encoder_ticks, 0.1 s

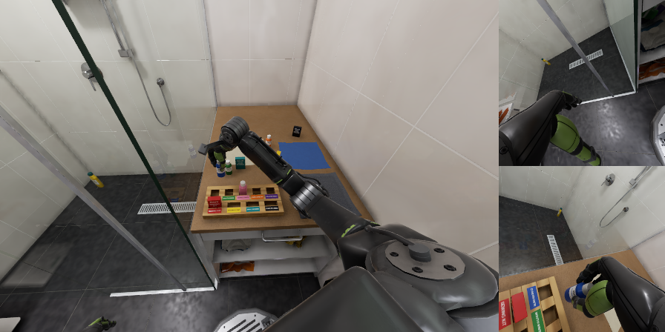R joints 50 22 -30 91 34 -89 15, 590 -153 980, -1 -1 -100, 96 28 -1, 25, tips 16 27 124, 22 65 125, 4 69 125, -13 61 122, -27 63 110. L joints -30 42 -3 120 22 -58 26, 281 321 723, -17 0 -98, -98 0 17, 96, tips 15 12 123, 21 -106 124, 4 -106 125, -13 -107 122, -28 -104 102. Torso joints 446. Base. Head -27 42. Camera 96 -37 1422, 66 -34 -67, -45 -89 0
2617,2295,1704,3086,2436,1039,2222,25,16,27,124,22,65,125,4,69,125,-13,61,122,-27,63,110,1705,2524,2018,3415,2301,1393,2339,96,15,12,123,21,-106,124,4,-106,125,-13,-107,122,-28,-104,102,446,0,0,2048,1741,2525

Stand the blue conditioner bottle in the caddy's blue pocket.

2600,2271,1681,3102,2425,1047,2227,10,16,37,122,21,60,124,5,64,124,-13,61,122,-27,63,110,1705,2524,2018,3415,2301,1393,2339,96,15,12,123,21,-106,124,4,-106,125,-13,-107,122,-28,-104,102,446,0,0,2048,1739,2524
